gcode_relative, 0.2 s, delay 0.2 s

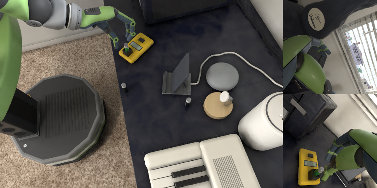R 587 -132 957, 32 -13 -94, 94 18 30, 32, tips 15 17 147, 23 65 144, 6 65 144. L 592 126 1196, 53 -85 8, -84 -51 18, 118, tips 15 27 141, 23 -110 144, 6 -110 144. Camera 619 -559 1446, -2 42 -91, 97 -20 -11

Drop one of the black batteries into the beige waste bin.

T1 G91 G1 X12.7 Y-41.3 Z3.2 A1.7 B-3.0 C-3.3 S35.7
